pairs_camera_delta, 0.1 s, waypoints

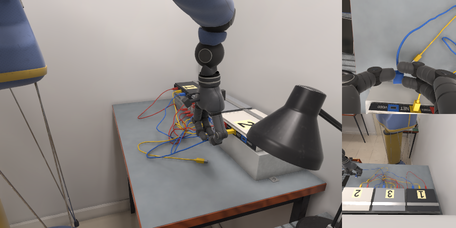R 120 79 718, 7 91 41, -36 -36 86, 6, tips 0 -18 159, 15 6 161, -15 16 161. Camera 464, -1 -93 -36

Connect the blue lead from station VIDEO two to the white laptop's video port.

position x=+27 y=-8 z=+7 rotation rx=+0.0 ry=+0.3 rz=+0.1 grip=-6 thumb thumb_x=+0 thumb_y=+24 thumb_z=-18 index index_x=+0 index_y=-21 index_z=-15 middle middle_x=+0 middle_y=-22 middle_z=-14
